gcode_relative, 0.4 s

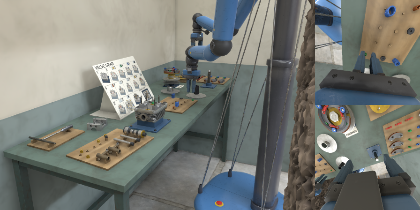R 562 -394 265, 0 0 -100, 0 -100 0, 94. L 365 14 80, 0 1 -100, 98 20 0, 19. Base. Camera -434 1403 484, 57 -76 -30, -80 -60 0

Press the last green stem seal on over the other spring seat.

T2 G91 G1 X0.1 Y-21.0 Z-38.0
